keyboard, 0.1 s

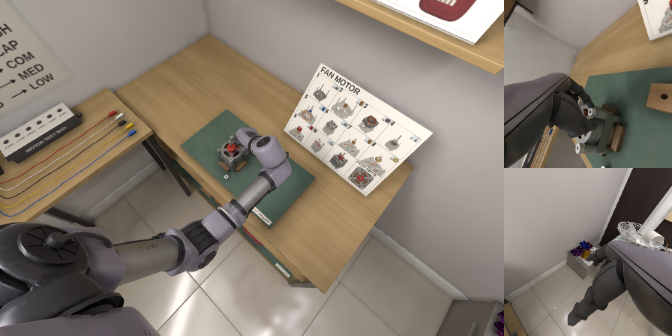R 430 587 -135, 12 94 32, 94 0 -35, 96, tips 15 -12 123, 26 105 124, 5 106 125, -16 106 122, -40 102 103. L -29 731 452, -37 93 6, 18 13 -98, 9, tips 15 -30 124, 22 -64 126, 5 -43 70, -11 -41 62, -27 -39 56. Base. Head 43 63. Camera 833, 0 89 45, 100 0 0

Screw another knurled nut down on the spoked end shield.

L> d1 q2 x5 thumb -1 -3 0 index -1 3 0
